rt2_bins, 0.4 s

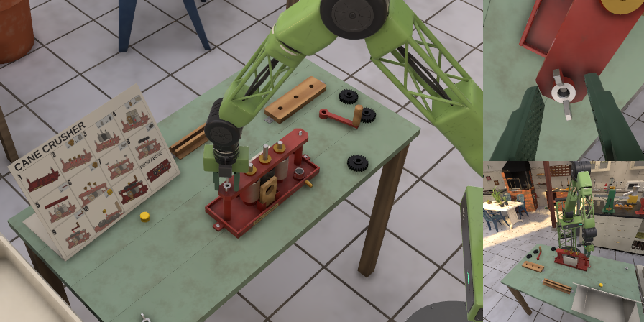R 797 -37 143, 0 0 -100, -99 -12 0, 40. Base. Camera 585 1069 1499, 10 -66 -74, -99 -16 1

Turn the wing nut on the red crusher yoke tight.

0 144 148 137 128 128 150 157 128 128 128
